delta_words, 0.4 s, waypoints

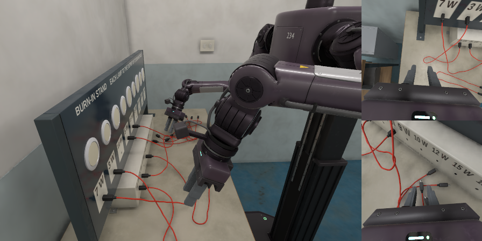R -72 530 978, -37 83 -41, -73 1 68, 26. L 18 338 325, -41 91 -1, -3 0 100, 30. Base. Camera 596, 0 43 90, 100 1 0

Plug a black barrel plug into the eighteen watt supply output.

R down 15 away 2 tipaway 1 ccw 1 L near 1 B500500500
